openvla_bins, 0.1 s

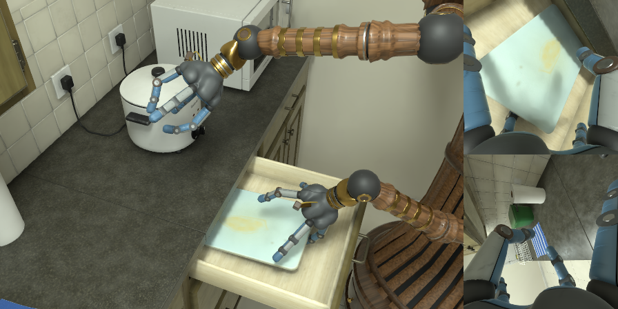R -174 -91 1135, -77 62 12, 64 77 10, 39, tips 0 -30 179, 145 0 159, 0 29 179, -146 0 158. L 163 195 1359, -61 41 68, -71 -66 -23, 173, tips 0 102 179, 146 0 157, 0 -91 183, -146 0 158. Camera 1896, -1 -75 -67

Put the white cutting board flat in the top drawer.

128 128 128 128 128 128 51 128 128 128 128 128 128 128 128 128 128 128 128 129 128 128 127 129 127 255 128 128 128 128 128 128 129 127 127 128 128 128
